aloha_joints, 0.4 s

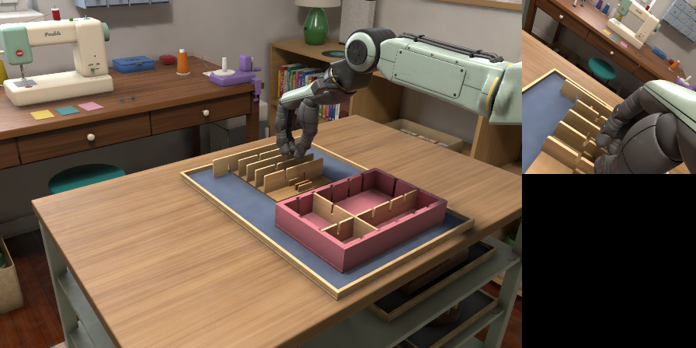R joints 6 18 76 2 -53 3, 725 -43 949, 8 6 -99, 99 -16 7, 9, tips 19 42 149, 31 70 150, 9 71 150, -14 48 80. Torso joints 836. Base. Camera 162 653 1330, 61 -65 -44, -72 -69 2
[0.110, 0.315, 1.330, 0.031, -0.923, 0.057, 0.08, 0.019, 0.042, 0.149, 0.031, 0.070, 0.150, 0.009, 0.071, 0.150, -0.014, 0.048, 0.080, 0.836, 0.000, 0.000, 0.000]

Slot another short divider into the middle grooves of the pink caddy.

[0.107, 0.319, 1.321, 0.011, -0.923, 0.083, 0.08, 0.019, 0.042, 0.149, 0.031, 0.070, 0.150, 0.008, 0.071, 0.149, -0.014, 0.048, 0.080, 0.836, 0.000, 0.000, 0.000]
